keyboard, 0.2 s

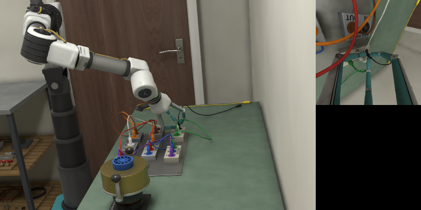R 12 609 1593, 37 74 57, 48 -67 56, 12, tips 0 -14 199, 10 7 198, -9 6 198. Base. Camera 664, -3 31 95, 99 11 0

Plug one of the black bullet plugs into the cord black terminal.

> r2 w1 e1 x12
